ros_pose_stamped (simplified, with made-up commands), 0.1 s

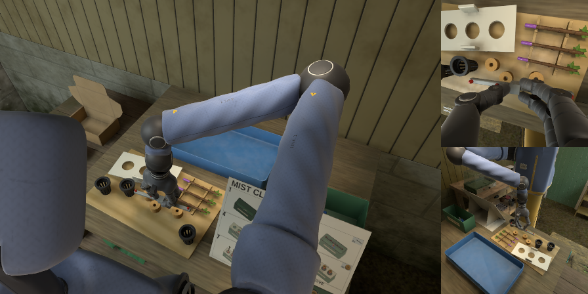R 559 98 110, 12 16 -98, -17 -97 -18, 16, tips 0 -20 176, 15 18 177, -15 18 178. Base. Camera -39 -230 1068, 67 13 -74, 18 -98 -1
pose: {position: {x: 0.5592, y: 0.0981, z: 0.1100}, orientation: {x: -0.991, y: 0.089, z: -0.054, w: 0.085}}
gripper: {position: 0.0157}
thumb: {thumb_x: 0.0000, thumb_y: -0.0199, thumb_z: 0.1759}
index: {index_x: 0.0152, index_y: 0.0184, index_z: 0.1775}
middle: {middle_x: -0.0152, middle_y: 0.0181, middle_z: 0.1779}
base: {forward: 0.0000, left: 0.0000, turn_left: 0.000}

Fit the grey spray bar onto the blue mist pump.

pose: {position: {x: 0.5889, y: 0.0594, z: 0.1340}, orientation: {x: -0.989, y: 0.094, z: -0.086, w: 0.079}}
gripper: {position: 0.0010}
thumb: {thumb_x: 0.0000, thumb_y: -0.0066, thumb_z: 0.1710}
index: {index_x: 0.0152, index_y: 0.0094, index_z: 0.1744}
middle: {middle_x: -0.0152, middle_y: 0.0072, middle_z: 0.1740}
